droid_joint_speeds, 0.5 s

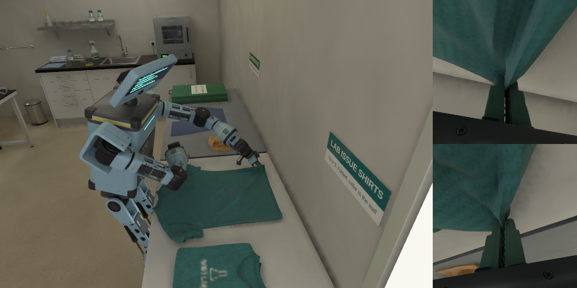R joints 64 -12 -100 93 38 -62 27, 205 257 42, 5 53 -85, -100 9 0, 3. L joints 85 21 -103 50 -130 41 -113, 709 243 39, 62 11 -78, -19 98 -1, 4. Torso joints 494. Base. Camera 601 -1210 1042, -10 86 -50, 99 10 -3

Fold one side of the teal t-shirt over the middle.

[0.00, -0.01, 0.00, -0.01, 0.00, 0.00, 0.00, 0.97, 0.00, 0.00, 0.00, -0.01, 0.00, 0.00, -0.01, 0.95, 0.000, 0.000, 0.000, 0.000]
